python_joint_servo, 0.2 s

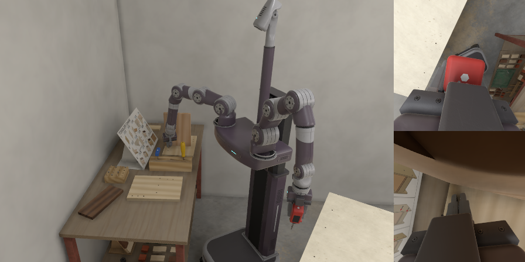R joints 61 80 1 88 58 -17 -22, 248 -636 803, -5 -43 -90, -99 13 -1, 6. L joints 86 21 24 123 0 12 -35, 82 477 994, 0 0 -100, 77 -64 0, 46. Torso joints 818. Base. Camera 899 1218 1908, -38 -81 -45, -90 43 0
right.servo_j([1.057, 1.391, 0.013, 1.538, 1.007, -0.305, -0.384])
right.gripper.move(0.006)
left.servo_j([1.495, 0.374, 0.417, 2.142, 0.004, 0.204, -0.618])
left.gripper.move(0.046)
torso.move(0.818)
base.move(0.000, 0.000, 0.000)

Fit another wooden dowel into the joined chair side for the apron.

right.servo_j([1.063, 1.433, -0.004, 1.501, 1.047, -0.292, -0.431])
right.gripper.move(0.000)
left.servo_j([1.493, 0.362, 0.416, 2.153, 0.004, 0.203, -0.615])
left.gripper.move(0.036)
